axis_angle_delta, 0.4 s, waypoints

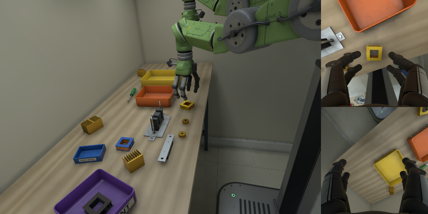R 408 -431 229, 0 0 -100, 55 84 0, 126, tips 18 -74 147, 18 74 147, -18 74 147, -18 -74 147. L 375 -122 72, 0 0 -100, -37 -93 0, 63, tips 19 40 146, 18 -40 146, -18 -40 146, -18 40 146. Base. Camera 212 621 435, 32 -81 -49, -95 -31 -11

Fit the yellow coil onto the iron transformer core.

right position: 0.0 0.0 0.0; middle: 0.0 0.0 0.0
left position: 0.1 0.0 -4.4; gripper: 5.6; thumb: 0.0 -0.5 0.0; index: 0.0 0.5 0.0; middle: 0.0 0.6 0.0; ring: 0.0 -0.5 0.0
base: 0.0 0.0 0.0
